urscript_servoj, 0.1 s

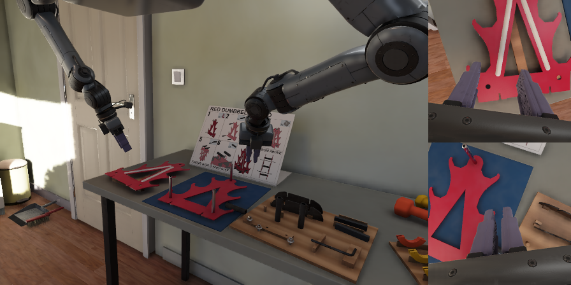R joints 13 49 -64 116 -16 -49 -119, 354 -131 155, 43 26 -86, 51 -86 -1, 12. L joints 47 79 -121 116 8 -25 -113, 255 354 127, 38 -18 -91, -43 -90 0, 52. Torso joints 651. Base. Camera -415 -477 400, 82 52 -24, 54 -84 4
servoj([0.2226, 0.8630, -1.1177, 2.0182, -0.2859, -0.8563, -2.0700]) # right
rq_move(222) # right
servoj([0.8119, 1.3853, -2.1045, 2.0238, 0.1403, -0.4349, -1.9668]) # left
rq_move(113) # left
set_torso([0.651])
set_base([0.000, 0.000, 0.0000])

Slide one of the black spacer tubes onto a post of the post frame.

servoj([0.1881, 0.8595, -1.0657, 2.0124, -0.3409, -0.8267, -1.9137]) # right
rq_move(179) # right
